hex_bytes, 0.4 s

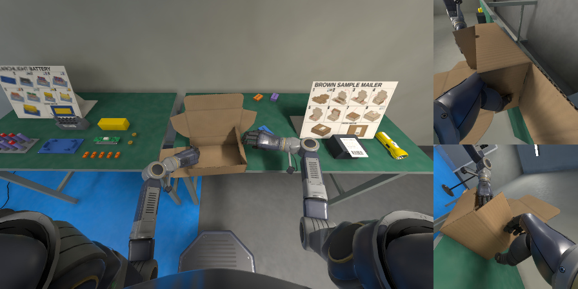R 154 548 418, -55 69 47, -79 -61 -3, 58, tips 15 9 124, 20 80 125, 4 84 125, -12 85 122, -27 86 110. L -126 609 406, -5 57 82, -100 0 -6, 0, tips 16 -41 123, 21 -52 126, 4 -52 125, -12 -51 121, -27 -48 108. Base. Head 0 53. Camera 646, 0 80 61, 100 0 0

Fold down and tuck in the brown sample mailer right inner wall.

89F8E2975A987FA66F5D080080080080D8248058008008008008008008008008008008057FF800800800FFF8008008007FB80C7F8800800800800800800800800800800800800800800
